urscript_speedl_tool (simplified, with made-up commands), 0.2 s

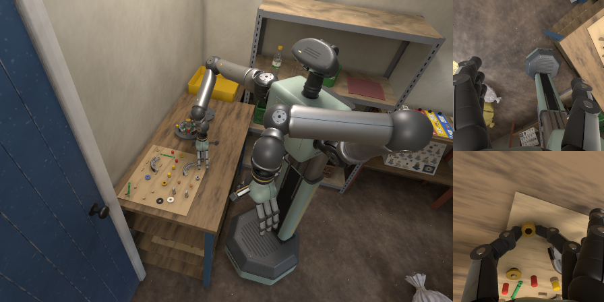R -61 1103 1062, 1 100 -5, 15 -5 -99, 17, tips 0 -18 145, 23 89 140, 0 17 147, -23 88 140. L 131 638 420, 0 100 0, -51 0 86, 126, tips 0 76 145, 23 -74 147, 0 -74 147, -23 -74 147. Base. Camera 1135, 6 70 71, 100 -8 0

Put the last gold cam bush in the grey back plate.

right: speedl(in_tool([0.000, 0.000, -0.011, 0.00, 0.00, 0.00]), a=5)
right: rq_move(251)
right: set_thumb([0.000, 0.000, 0.000])
right: set_index([0.000, 0.002, -0.002])
right: set_middle([0.000, 0.000, 0.000])
right: set_ring([0.000, 0.000, 0.000])
left: speedl(in_tool([0.000, 0.000, 0.000, 0.00, 0.00, 0.00]), a=5)
left: rq_move(0)
left: set_thumb([0.000, 0.000, 0.000])
left: set_index([0.000, 0.000, 0.000])
left: set_middle([0.000, 0.000, 0.000])
left: set_ring([0.000, 0.000, 0.000])
set_base([0.000, 0.000, 0.00])
